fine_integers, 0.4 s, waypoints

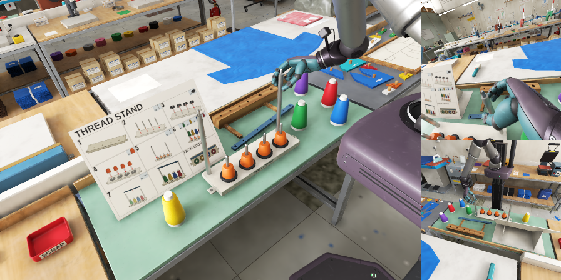R 527 -13 221, 2 77 -64, 100 -3 0, 32, tips 15 23 124, 24 71 126, 6 70 125, -10 40 66, -22 39 60. Base. Camera -110 528 690, 71 -29 -64, -46 -88 -11
52661,-1273,22142,-17293,-16790,-8060,3238,1462,2312,12450,2375,7063,12563,642,7038,12543,-994,4019,6587,-2165,3903,5967,0,0,0

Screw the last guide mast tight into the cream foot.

52629,-1634,22166,-11792,-14426,-9713,3203,1476,2320,12452,2373,7068,12561,648,7091,12552,-996,4025,6601,-2144,3902,5969,-5,8,-1
